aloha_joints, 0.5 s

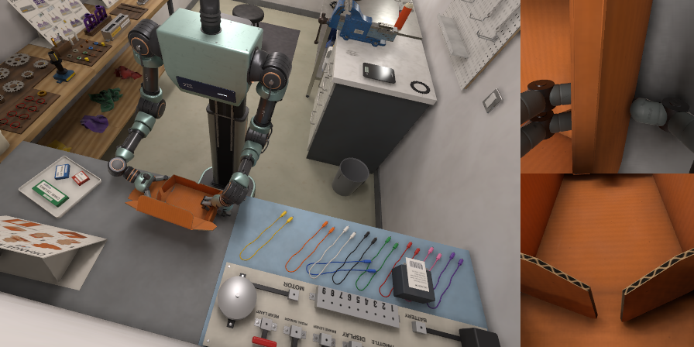R joints -2 10 84 72 -86 -7, 400 -97 870, 2 88 -47, 100 -2 0, 126, tips 0 -86 138, 12 88 137, -12 85 139. L joints -1 -5 102 20 -101 -87, 407 114 867, -1 -41 -91, 0 91 -41, 32, tips 0 26 128, 12 -22 129, -12 -25 129. Torso joints 824. Base. Camera 863 343 1914, -56 -7 -83, -27 96 10
[-0.023, -0.092, 1.776, 0.340, -1.754, -1.513, 0.26, 0.000, 0.026, 0.128, 0.012, -0.022, 0.129, -0.012, -0.025, 0.129, -0.041, 0.171, 1.462, 1.260, -1.500, -0.129, 1.00, 0.000, -0.086, 0.138, 0.012, 0.088, 0.137, -0.012, 0.085, 0.139, 0.824, 0.000, 0.000, 0.000]

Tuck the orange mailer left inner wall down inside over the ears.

[-0.019, -0.008, 1.738, 0.527, -1.716, -1.493, 0.13, 0.000, 0.017, 0.126, 0.012, -0.013, 0.128, -0.012, -0.017, 0.128, -0.044, 0.171, 1.464, 1.260, -1.495, -0.129, 1.00, 0.000, -0.087, 0.137, 0.012, 0.090, 0.136, -0.012, 0.084, 0.140, 0.824, 0.000, 0.000, 0.000]
